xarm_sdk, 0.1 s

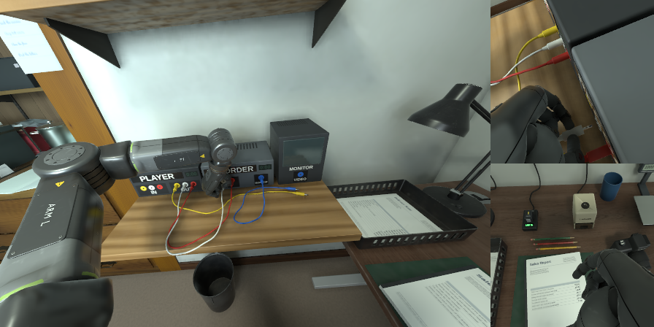R 459 -279 162, 38 42 -82, 18 -91 -38, 50, tips 15 2 125, 15 91 125, 7 43 74, -10 40 66, -21 39 60. L 500 399 31, 46 -10 -88, 55 -75 37, 0, tips 18 -36 106, 18 -57 108, 7 -45 62, -10 -43 56, -22 -42 51. Base. Head 33 22. Camera 158 50 407, 71 50 -50, 53 -84 -9
right.set_servo_cartesian([458.9, -278.9, 162.4, -155.2, -25.1, 0.3])
right.set_gripper_position(441)
right.move_thumb(15.2, 2.4, 124.7)
right.move_index(14.9, 91.0, 125.0)
right.move_middle(6.6, 43.4, 73.6)
right.move_ring(-10.0, 40.3, 66.3)
right.move_little(-21.1, 38.8, 59.8)
left.set_servo_cartesian([499.6, 399.4, 31.3, 157.2, -17.2, 43.2])
left.set_gripper_position(2)
left.move_thumb(17.8, -35.5, 105.9)
left.move_index(18.5, -56.6, 107.8)
left.move_middle(6.6, -45.0, 62.1)
left.move_ring(-10.0, -42.8, 55.5)
left.move_little(-21.9, -42.1, 50.7)
base.move(0.0, 0.0, 0.0)
head.move(32.6, 21.9)

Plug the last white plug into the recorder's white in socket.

right.set_servo_cartesian([458.7, -278.8, 162.5, -155.1, -25.1, 0.2])
right.set_gripper_position(439)
right.move_thumb(15.0, 2.7, 124.7)
right.move_index(15.4, 90.5, 124.9)
right.move_middle(6.6, 43.4, 73.7)
right.move_ring(-10.0, 40.4, 66.2)
right.move_little(-20.8, 38.7, 59.9)
left.set_servo_cartesian([500.9, 400.1, 31.2, 157.2, -17.3, 43.4])
left.set_gripper_position(0)
left.move_thumb(18.3, -43.0, 102.4)
left.move_index(19.5, -49.5, 103.7)
left.move_middle(6.6, -45.0, 62.0)
left.move_ring(-10.2, -43.0, 55.2)
left.move_little(-21.4, -41.6, 51.1)
base.move(0.1, 0.0, 0.0)
